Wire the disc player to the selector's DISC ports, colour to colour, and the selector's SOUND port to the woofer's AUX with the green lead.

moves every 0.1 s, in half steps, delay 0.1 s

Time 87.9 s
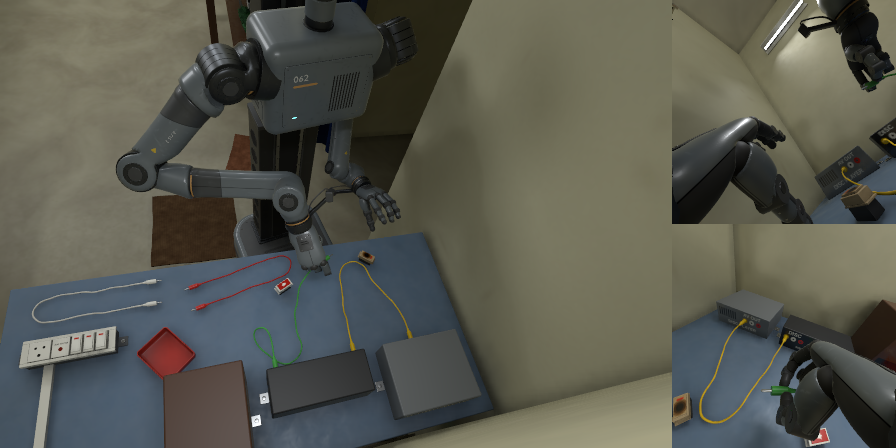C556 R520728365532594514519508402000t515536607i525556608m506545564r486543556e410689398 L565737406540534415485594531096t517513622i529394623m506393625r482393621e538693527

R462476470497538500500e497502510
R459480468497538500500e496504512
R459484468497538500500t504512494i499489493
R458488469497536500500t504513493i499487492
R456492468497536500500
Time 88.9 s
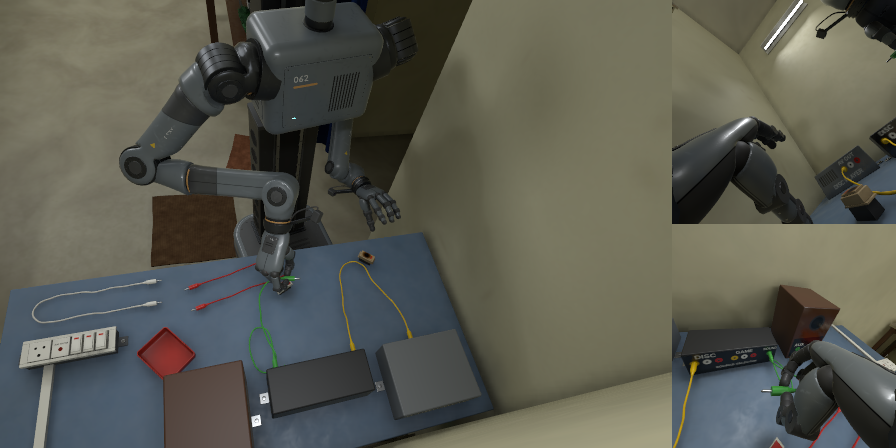C556 R497721347532594485451503413000t515536607i525556608m506545563r486543556e410693405 L565737406540534415485594531096t517513622i529394623m506393625r482393621e538693527

R456512468496538502500t503505498i500495497
R458514469499538502500
R458518469499536502500
R459522471498536503500
R459524471498538503500
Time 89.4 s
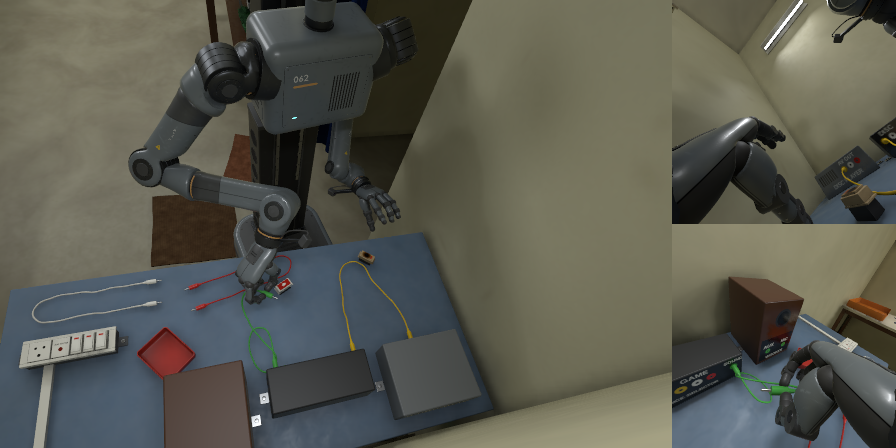C556 R485724338524593473424501435000t516536607i525556609m506545563r486543556e414697407 L565737406540534415485594531096t517513622i529394623m506393625r482393621e538693527

R462526470498538503500e523514493
R464528472498538503500e525512491
R465532473499538504500e529514492
R467536474500538503500e532516492
R470538474499536502500
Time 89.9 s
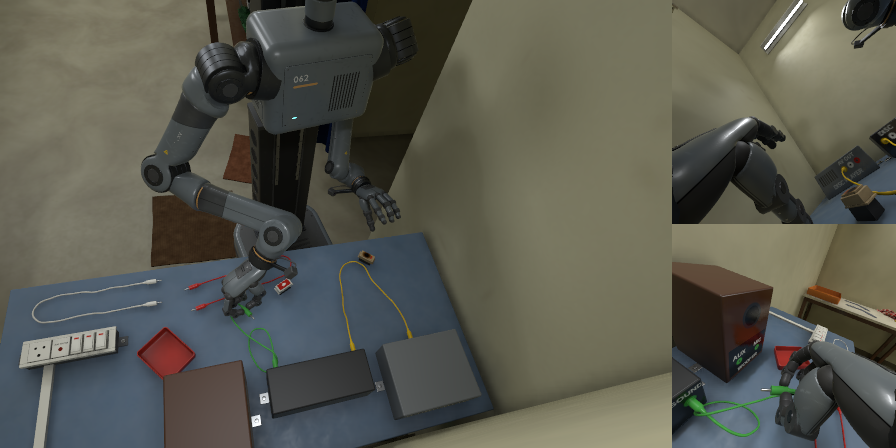C556 R474732330510593466406497465000t516536607i525556609m506545563r486543556e421701406 L565737406540534415485594531096t517513622i529394623m506393625r482393621e538693527

R473540473498536503500
R477540474499538504500
R479542478500538503500e553518491
R483540479500534503500t502506497i500494496m500500501e557520499
R488540483500528503500t502505498i500494497e557520502
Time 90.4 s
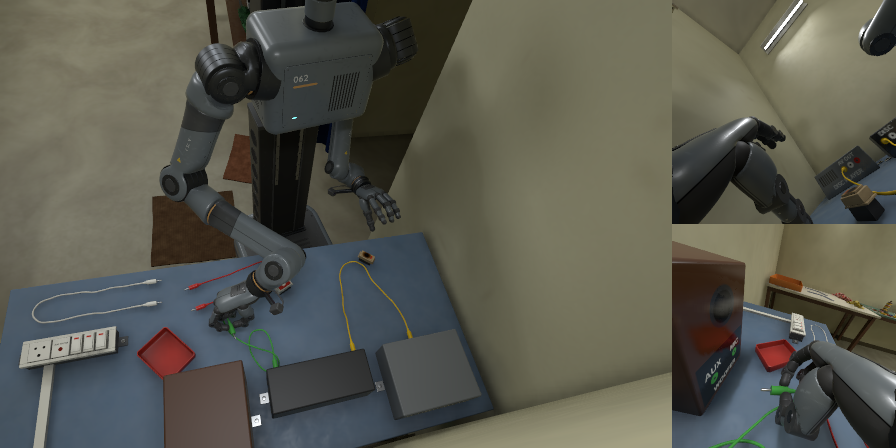C556 R467743323495593464400495499000t516536607i525556609m506545563r486543556e432705404 L565737406540534415485594531096t517513622i529394623m506393625r482393621e538693527

R491538485499518502500e549516506
R493534487499510502500e537512508
R496522489e526508505
R499508492e518504504
R502500494e513502503
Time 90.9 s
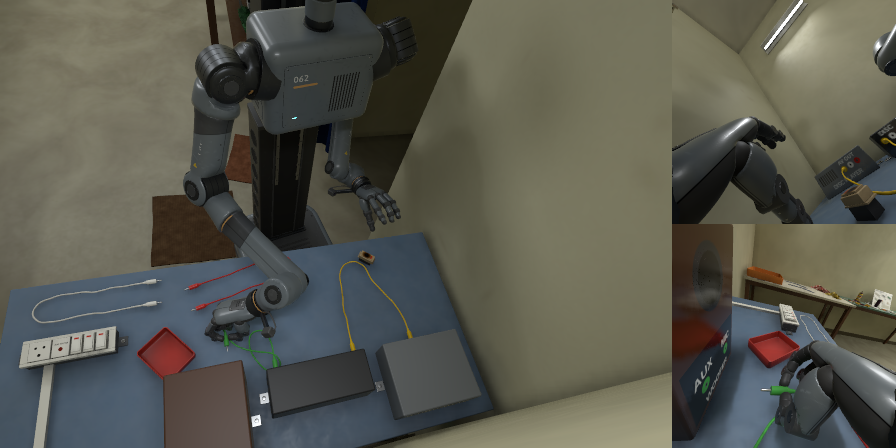C556 R464752319488593465401493515000t516536607i525556609m506545564r486543556e443709405 L565737406540534415485594531096t517513622i529394623m506393625r482393621e538693527

Re512504504
hold
R500500500e512504507
hold
hold
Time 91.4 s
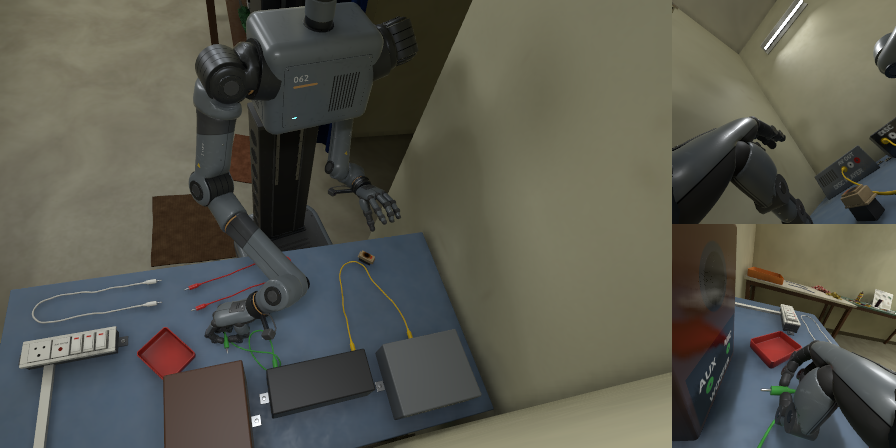C556 R464752318488593465401493515000t516536607i525556609m506545564r486543556e447710406 L565737406540534415485594531096t517513622i529394623m506393625r482393621e538693527

hold
R501500488500502500500
R503500477
R506500467498502499500
R507502462498502499500
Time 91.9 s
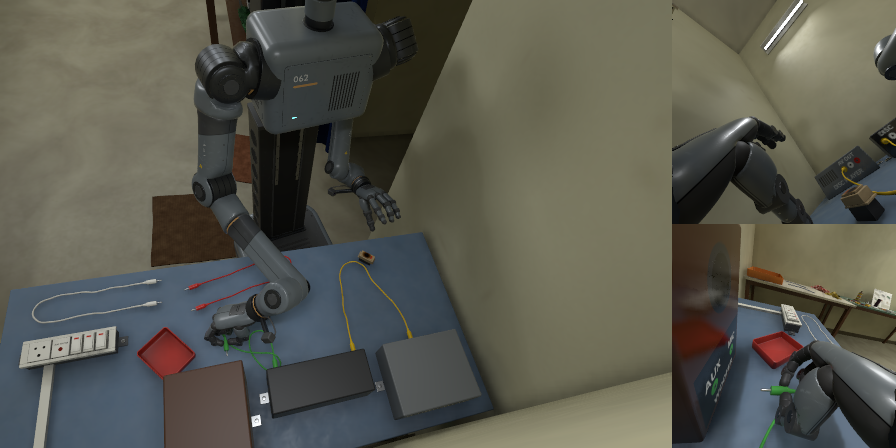C556 R464752316488593465401493516000t516536607i525556609m506545564r486543556e448709404 L565737406540534415485594531096t517513622i529394623m506393625r482393621e538693527

R508500463
R508500468500502500500
R507500472
R506500477
R504498482
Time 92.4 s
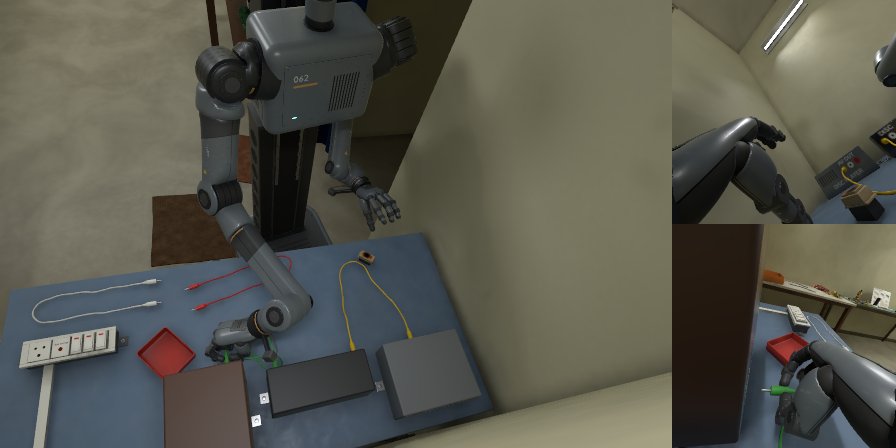C556 R466753307488593465402494517000t516536607i525556609m506545564r486543556e453707397 L565737406540534415485594531096t517513622i529394623m506393625r482393621e538693527

R501498488
R501498493
hold
hold
hold
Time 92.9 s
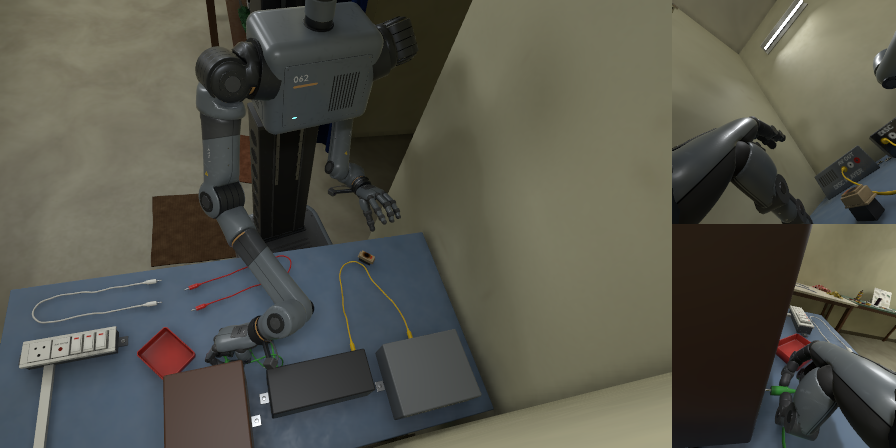C556 R467752304488593465402494517000t516536607i525556609m506545564r486543556e455706394 L565737406540534415485594531096t517513622i529394623m506393625r482393621e538693527

R500502500
R501502498
R504500495
R502500494
R502500494
R501500496
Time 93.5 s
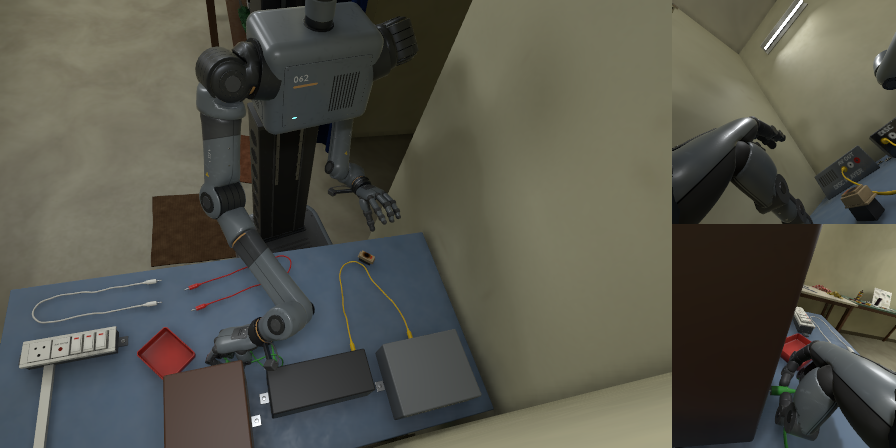C556 R467753303488593465402494517000t516536607i525556609m506545564r486543556e455705394 L565737406540534415485594531096t517513622i529394623m506393625r482393621e538693527

R501498496
R501500496
hold
hold
R501500498t501506497
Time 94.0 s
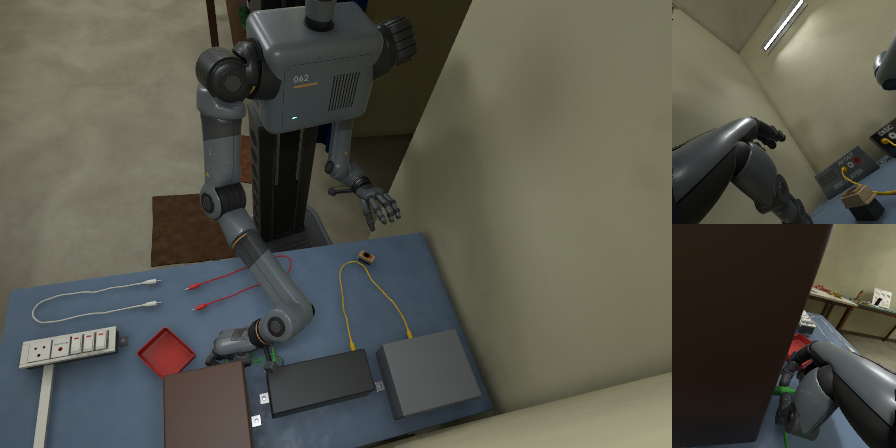C556 R467753302488593465402494517000t516536607i525556609m506545564r486543556e456705393 L565737406540534415485594531096t517513622i529394623m506393625r482393621e538693527

Rt502508496i500492495
Rt502509496i499491495
Rt502508496i499492495
R501500498t502507497
R502500494500502500500
R505500491t502509496i499491494
R506500489497504500500t503511495i499489493
R506500489497508500500t503513494i499487492
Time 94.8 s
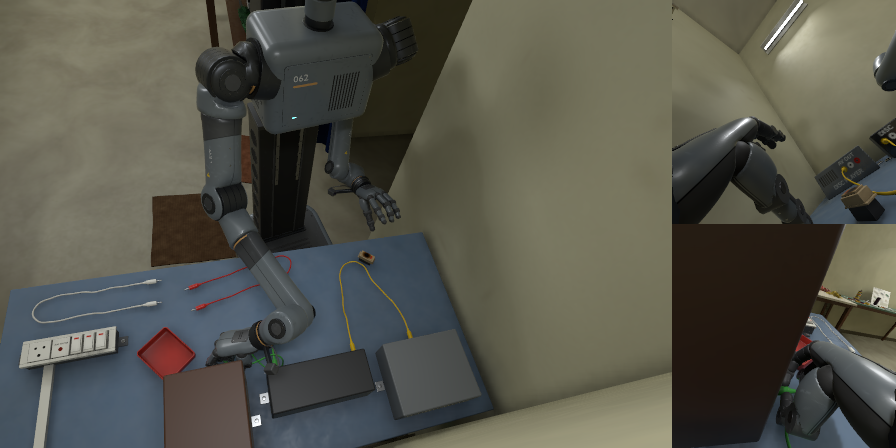C556 R468753301487593465402494519000t515536607i525556608m506545564r486543556e457704392 L565737407540534415485594531096t517513622i529394623m506393625r482393621e538693527

R507500488498508499500t504514493i499485491
R507500488498508499500t505515492i499484489
R508500486498508499500t506517490i499482487
R508500486498506499500t507516491
R507500488
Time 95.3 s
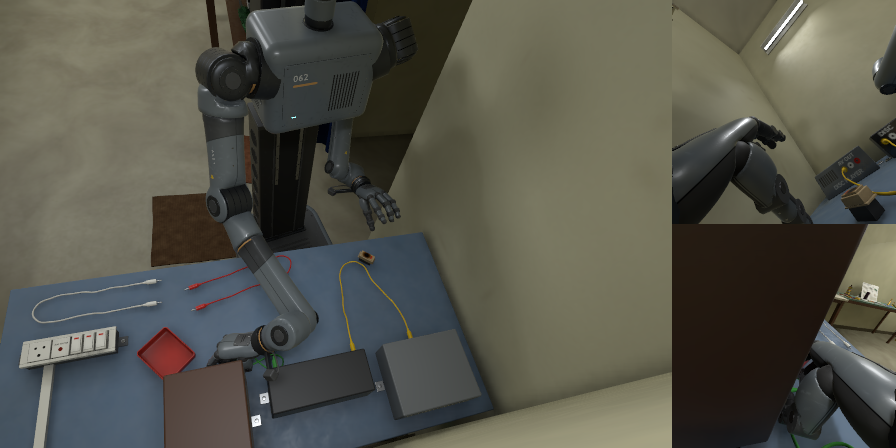C556 R468753300485592465404495526000t513538606i525556608m506545564r486543556e460703389 L565737407540534415485594531096t517513622i529394623m506393625r482393621e538693527

R506500489500502500500
hold
hold
R506498489506500502500
R507496488512502501500
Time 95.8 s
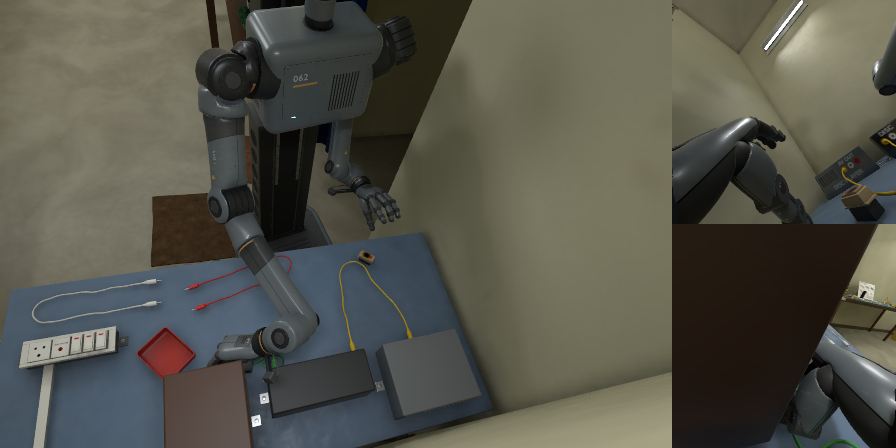C556 R469753299484592465404494528000t513538606i525556608m506545564r486543556e462702388 L565737407540534415485594531096t517513622i529394623m506393625r482393621e538693527

R510498487507508501500
R510500487496510499500
R510504487482504496500
R508506486477496497500
R506506487486482499500
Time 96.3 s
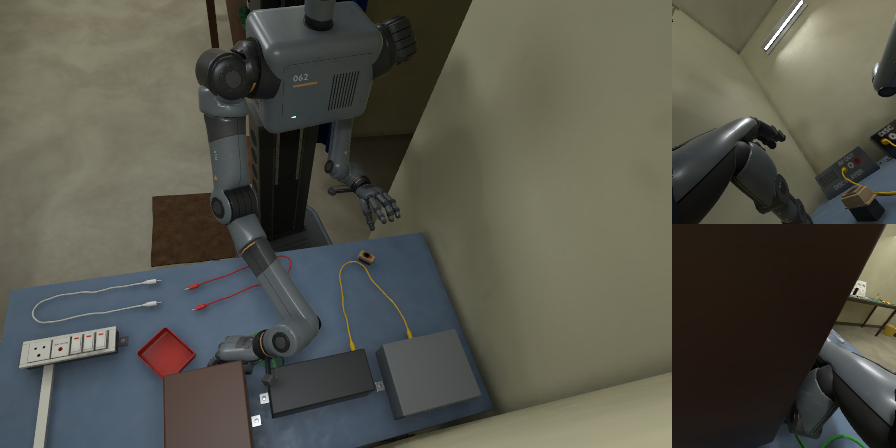C556 R469753299483591463406496533000t512540605i525557608m506545564r486543556e464701386 L565737407540534415485594531096t517513622i529394623m506393625r482393621e538693527

R502504484500474500500
R502500484516484502500
R505496484522498505500
R508498483510506503500
R510500485496508499500
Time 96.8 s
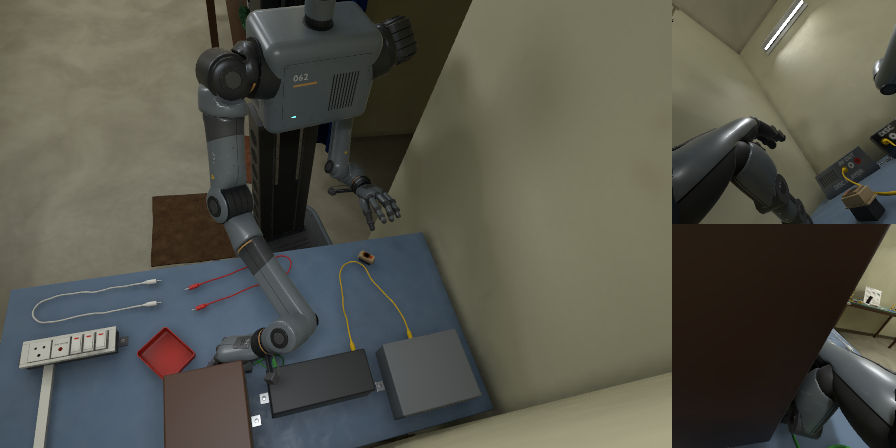C556 R468753299485593468403493524000t512540605i525556608m506545564r486543556e461702388 L565737407540534415485594531096t517513622i529394623m506393625r482393621e538693527

R511500486491506498500
R508500486
hold
hold
R506500489500496500500t509513493i499484489
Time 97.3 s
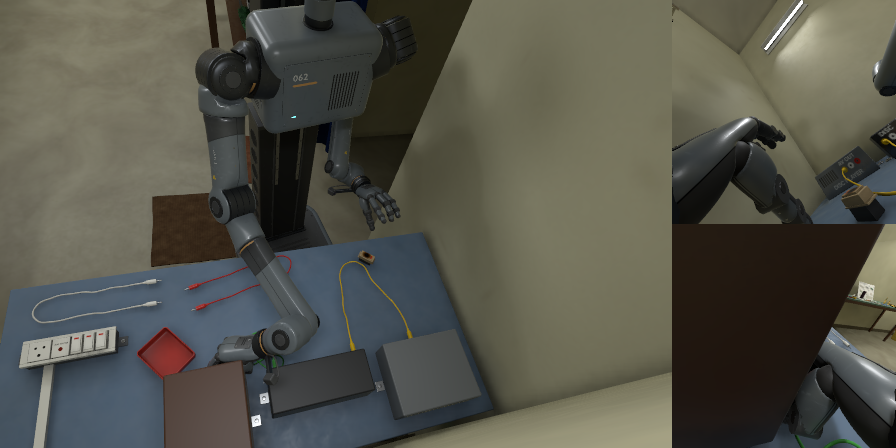C556 R469753298484592465404494528000t512540605i525557608m506545564r486543556e463701387 L565737407540534415485594531096t517513622i529394623m506393625r482393621e538693527

R504500495500494500500t508512493i499484490e487502500
R503500500501492498500t508511494i499485491
R502500501503494500500i499486491
R503500502502496501500t507511494
Ri499486492
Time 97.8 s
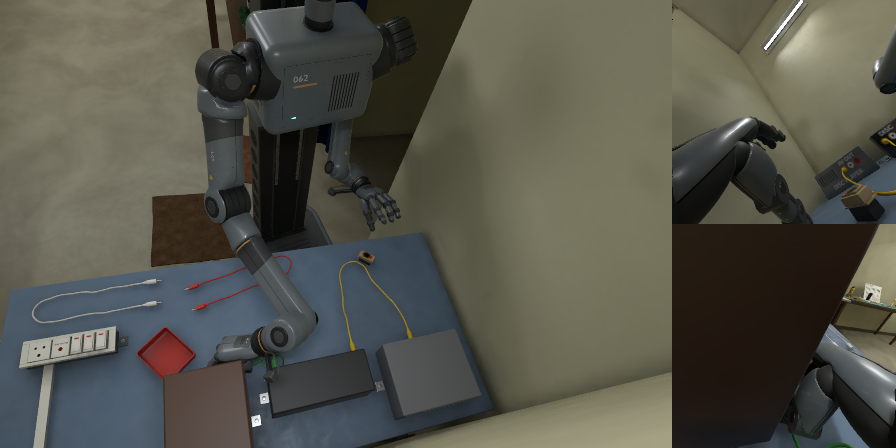C556 R469753299486592465403494524000t513539605i525556608m506545564r486543556e460702388 L565737406540534415485594531096t517513622i529394623m506393625r482393621e538693527

hold
Rt506511495i499487492
Rt505508496i499490494
Rt502503499i500496498
R503502500t500499500i500501500
Rt500499500
Rt500498500i500501500
R500502500t500497500i500502500
Rt500495500i500503500
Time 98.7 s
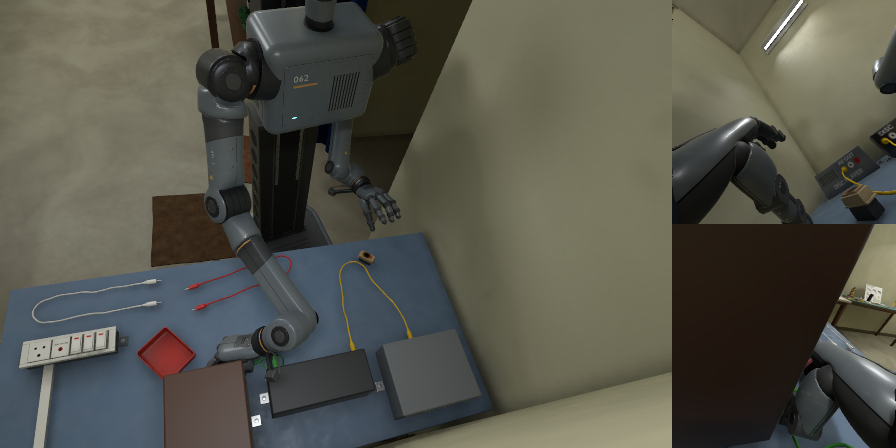C556 R469752299486592464403494523000t512537606i525559609m506545564r486543556e460702388 L565737406540534415485594531096t517513622i529394623m506393625r482393621e538693527

Rt500496500i500503500
Rt500498500i500503499
Rt501498501i500501500m500499503r500499503
Rt503498501m500500506r500498506
Rt504498501m500500506r500498507
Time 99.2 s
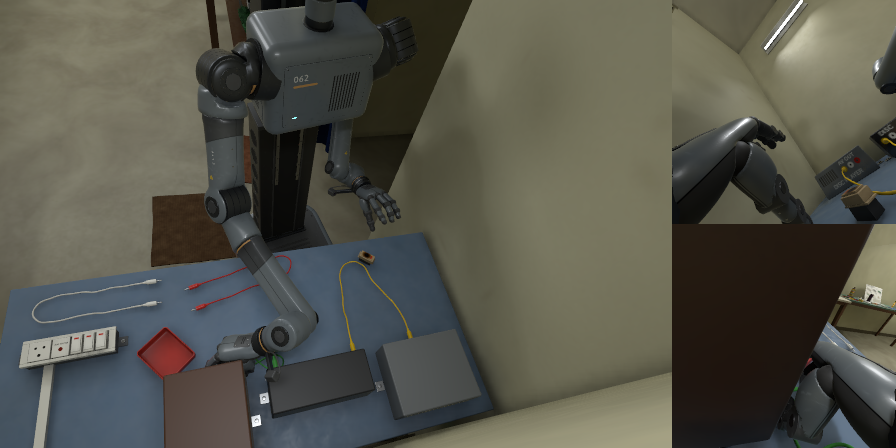C556 R469753299486592465403494523005t513532606i525563609m506544565r487542557e460702389 L565737406540534415485594531096t517513622i529394623m506393625r482393621e538693527

Rm500500506r500499506
Rt503499501m500499504
R501498498t503499501
R501490498t503499501
R503482502t503499501
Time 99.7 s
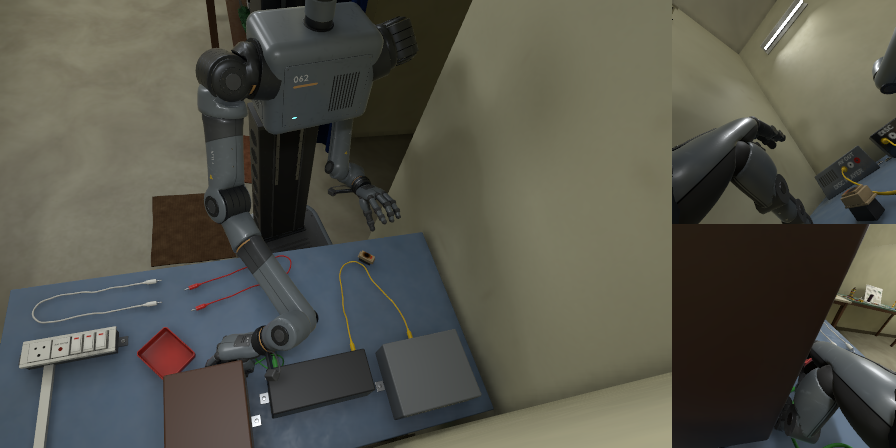C556 R469753299486592465403494523005t515531607i525562609m506544572r487541565e459703389 L565737406540534415485594531096t517513622i529394623m506393625r482393621e538693527

R502472514t503499501
R499468527
R494472543e489522540
R488478557t499500500m500500501r500499501e491526554
R486484566m500500502r500499502e483526558
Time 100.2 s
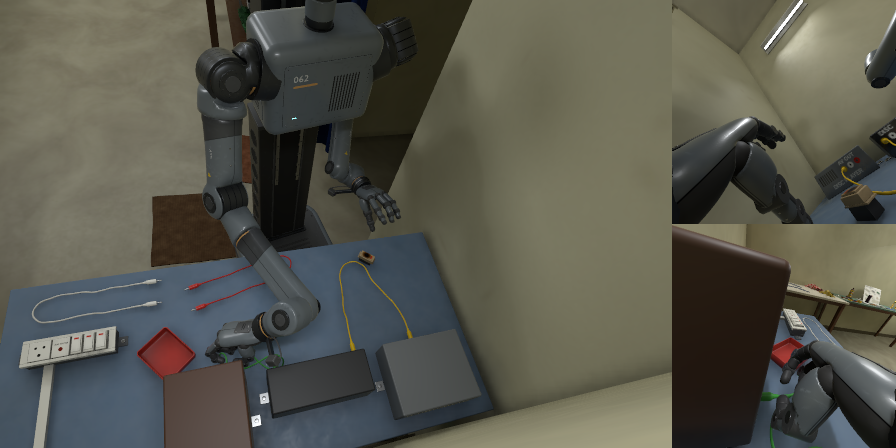C556 R468746306486592464403494523006t518530608i525562609m506544573r487541565e457706394 L565737406540534415485594531096t517513622i529394623m506393625r482393621e538693527

R485490564
R488498551
R492500537
R495500522
R496502512
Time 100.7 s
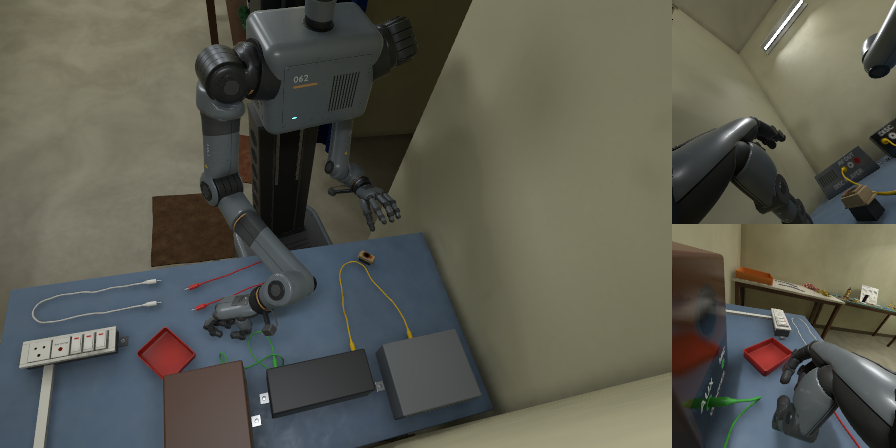C556 R465744320486592464403494523006t517530608i525562609m506543574r487540566e452711407 L565737406540534415485594531096t517513622i529394623m506393625r482393621e538693527

R499502504
R500500503
hold
hold
hold
R490488503500490497500t500497500i500503500
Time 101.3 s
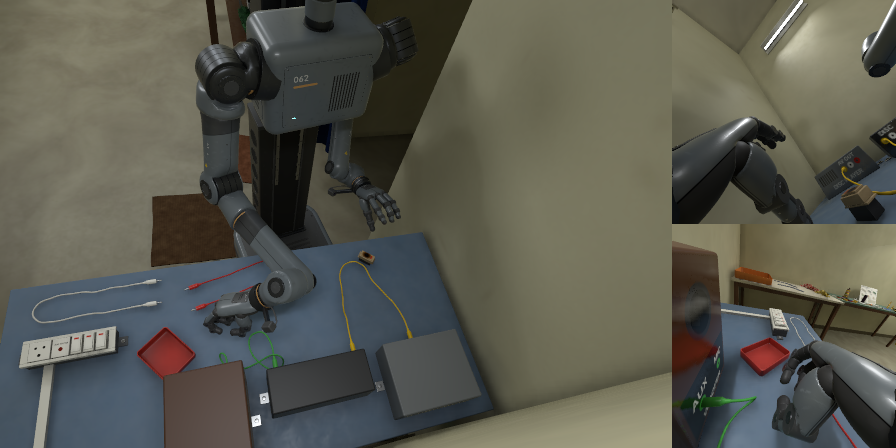C556 R465744321486592465403494523006t517530608i525562609m506544574r487540566e452711408 L565737406540534415485594531096t517513622i529394623m506393625r482393621e538693527

R481476505500478497500e468504528
R467470510500468497500t500497500e459504542
R459468511501464496500e447502548
R452470513501464496500e433496546
R449476513501462496500
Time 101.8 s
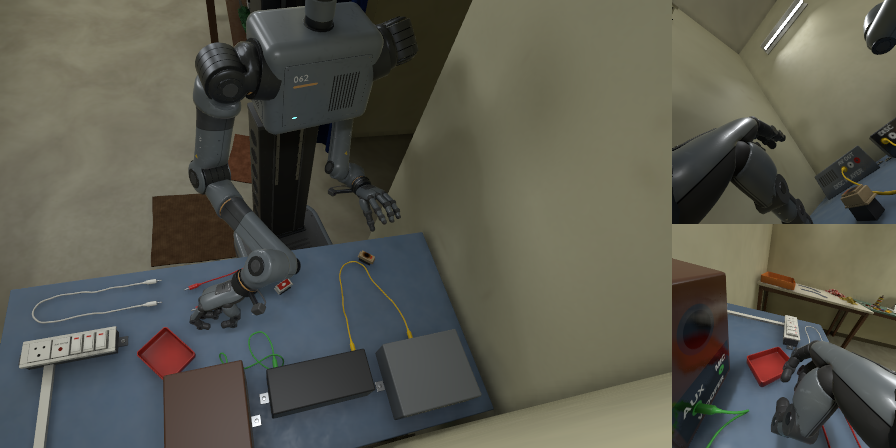C556 R458737323498593463400497499010t517527608i526565609m506543574r487540566e443712416 L565737406540534415485594531096t517513622i529394623m506393625r482393621e538693527

R446480514501462496500
R443484514501462496500
R440490514502462497500
R439494516502462497500
R439496516502462497500e430456560
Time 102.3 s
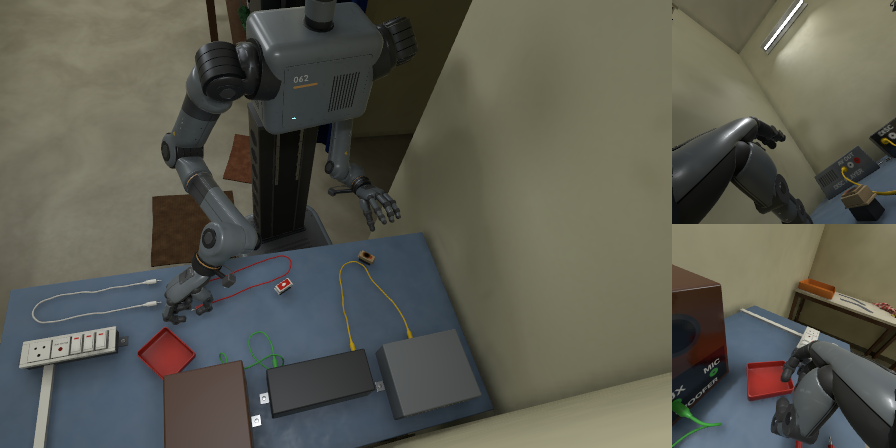C556 R443733327514593467407501464011t517527608i526565609m506543574r487540566e423707430 L565737406540534415485594531096t517513622i529394623m506393625r482393621e538693527

R439500516502462497500e433450556
R439504516502462497500e440448554
R439508516502464497500e448446550
R439510516502464497500e451442543
R440514514502462497500e453440534
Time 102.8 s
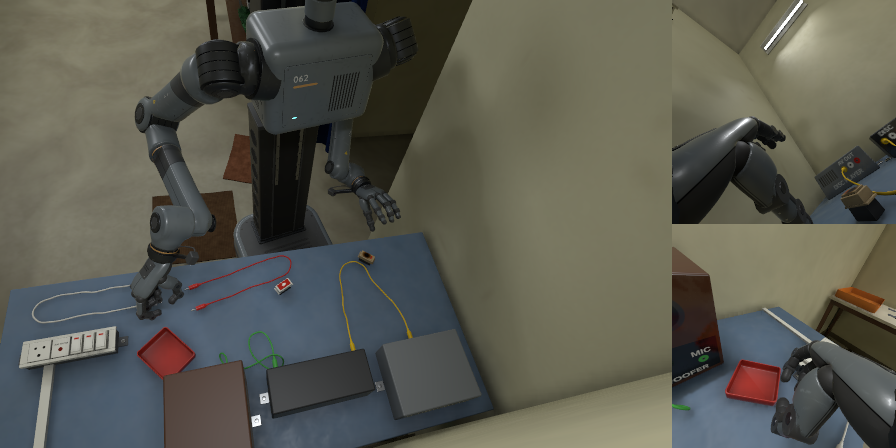C556 R428734331527594477425505434011t517527608i526565609m506544574r487540566e407694444 L565737406540534415485594531096t517513622i529394623m506393625r482393621e538693527

R440520514502462497500e455438525
R443522514503462500500
R446526514503462500500
R447530512504464498500
R450534512504464498500
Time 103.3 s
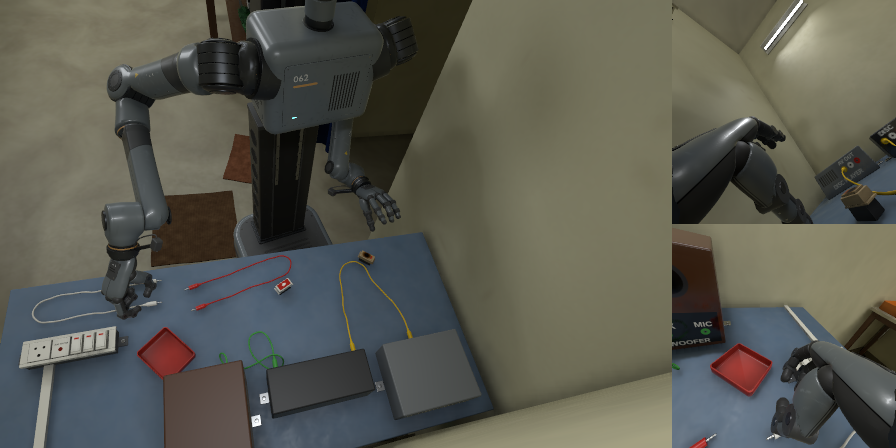C556 R413740336534594491453509412011t517527608i526565609m506544574r487540566e394677450 L565737406540534415485594531096t517513622i529394623m506393625r482393621e538693527

R453536511504462498500
R461540510506464499500
R467538507504468501500
R474534507502476501500
R481528505502486501500
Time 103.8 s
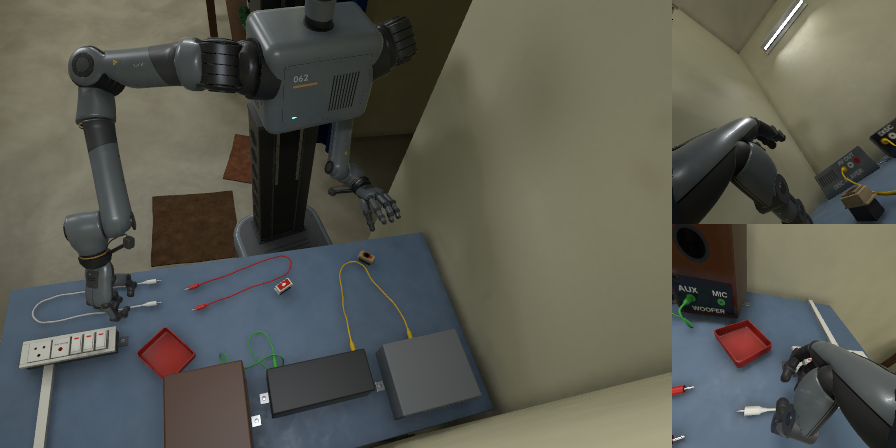C556 R402750338535593506484513402011t517527608i526565609m506544574r487540566e384658438 L565737406540534415485594531096t517513622i529394623m506393625r482393621e538693527

R489520504502492501500
R496512502e498496486
R499506502
R500502500
hold
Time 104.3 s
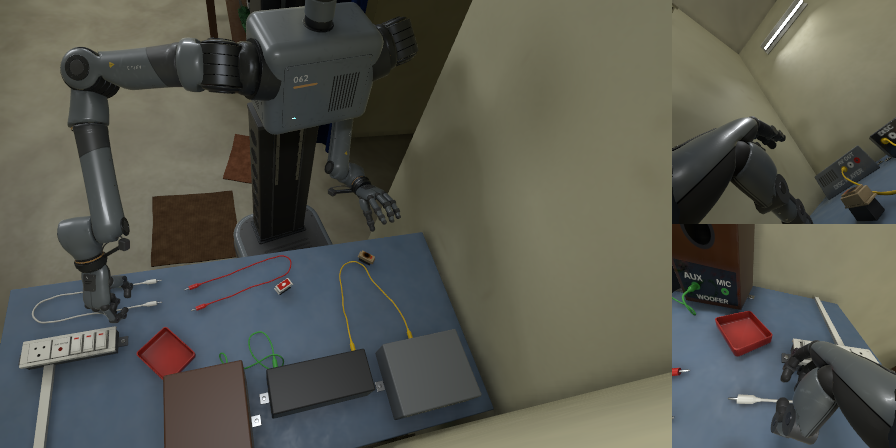C556 R399754339534594509489513402011t517527608i526565609m506544574r487540566e383655433 L565737406540534415485594531096t517513622i529394623m506393625r482393621e538693527

R500500500
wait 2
R513504503500498500500
R525508507
R535514510
R537518511
R534524512
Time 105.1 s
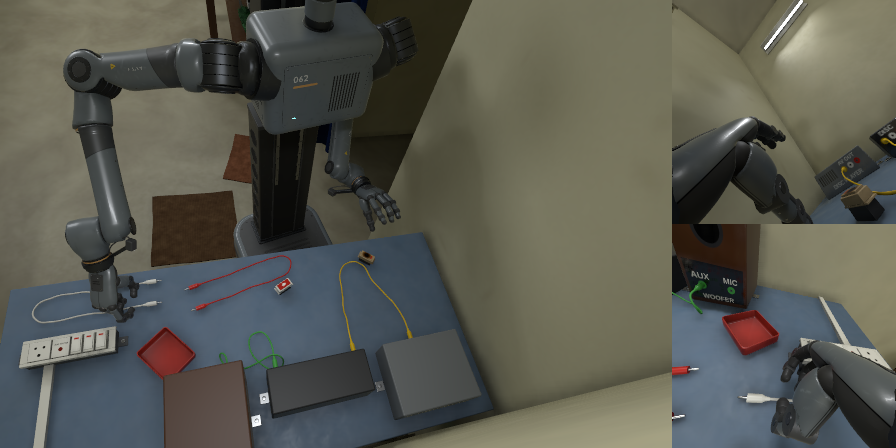C556 R404756340534594509490513401011t517527608i526565609m506544574r487540566e384658435 L565737406540534415485594531096t517513622i529394623m506393625r482393621e538693527

R528526509
R518528504
R509526502
R503520502
R502512501
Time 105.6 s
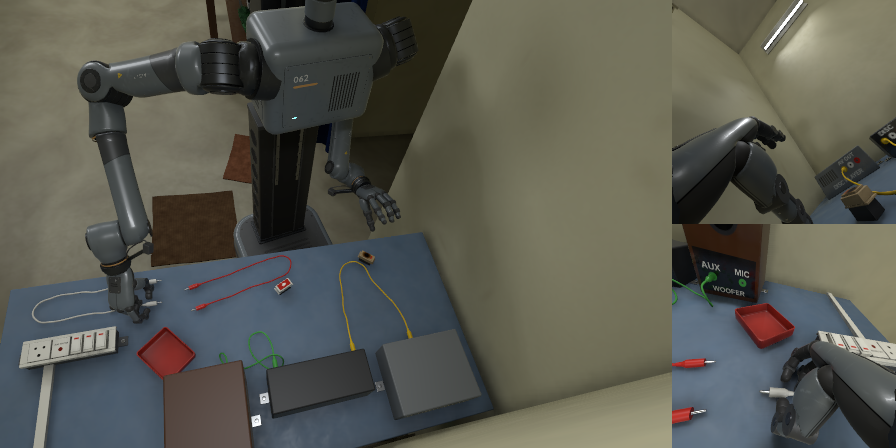C556 R410763342534594509489513401011t517527608i526565609m506544574r487540566e387666437 L565737406540534415485594531096t517513622i529394623m506393625r482393621e538693527

hold
R500508503501500498500i500502502
hold
hold
R499506504t500503500i500500502
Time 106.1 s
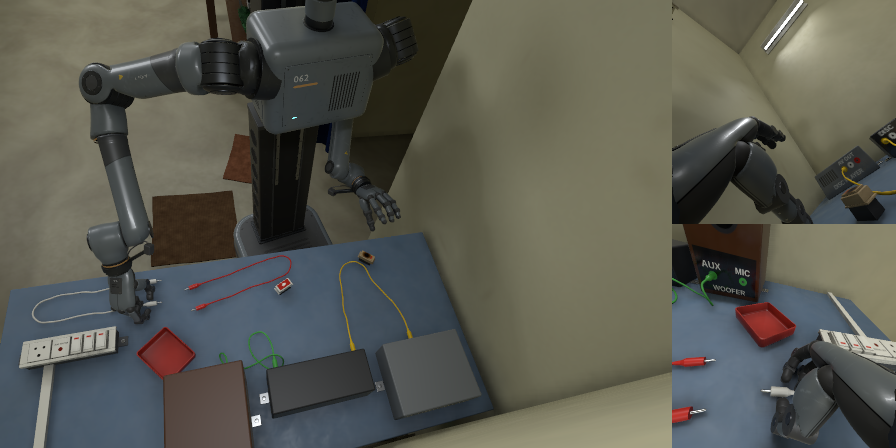C556 R410763342535593508490512401010t517527608i526564608m506543574r487540566e387667437 L565737407540534415485594531096t517513622i529394623m506393625r482393621e538693527

R496504505t500505500i500497502
Ri500496501
Ri500495500
Rt500502500i499495500
R499504504i500496501
